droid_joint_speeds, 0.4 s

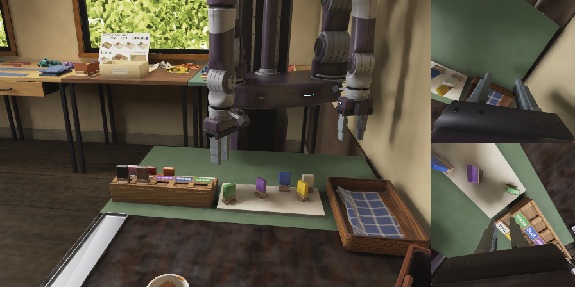R joints 17 27 22 131 33 -1 90, 297 -265 119, 0 -1 -100, 65 -76 1, 28. L joints -8 -1 51 121 -1 10 6, 276 160 146, 0 0 -100, 5 100 0, 50. Torso joints 675. Base. Camera 1214 -479 525, -91 20 -36, 21 98 0

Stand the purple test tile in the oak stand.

[-0.69, 0.46, -0.65, 0.19, 0.66, 0.00, 0.62, 0.70, 0.00, 0.00, 0.00, 0.00, 0.00, 0.00, 0.00, 0.47, 0.000, 0.000, 0.000, 0.000]
